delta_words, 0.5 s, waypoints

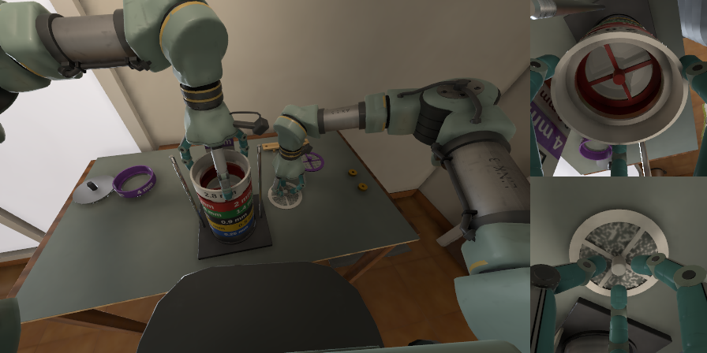R 67 490 402, 0 100 0, 25 0 -97, 29, tips 0 -23 146, 20 11 146, -20 12 147. L -95 292 294, 0 100 0, 33 0 -94, 119, tips 0 68 148, 59 -33 147, -58 -33 147. Base. Head -3 47. Camera 538, 0 73 68, 100 0 0

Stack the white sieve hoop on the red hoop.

R down 16 tipaway 0 open 1t500500500i499499500m501500500 L down 12 close 15t500478501i469518499m531519499 B500500500 E499500
